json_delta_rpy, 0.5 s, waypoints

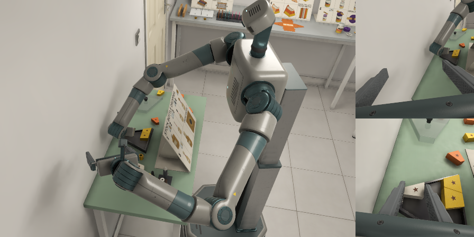R 628 -207 42, -18 -69 -70, -97 25 0, 46. L 669 324 459, 34 -81 -48, -94 -32 -12, 128. Base. Camera 522 1122 1350, -10 -73 -67, -99 9 5

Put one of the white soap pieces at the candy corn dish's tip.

{"right": {"position": {"x": -0.1, "y": -1.3, "z": -3.5}, "rotation": {"roll": -0.2, "pitch": -0.2, "yaw": -0.7}, "grip": 0.30}, "left": {"position": {"x": 0.2, "y": -0.8, "z": 0.1}}, "base": {"forward": -0.1, "left": -0.5, "turn_left": 0.0}}
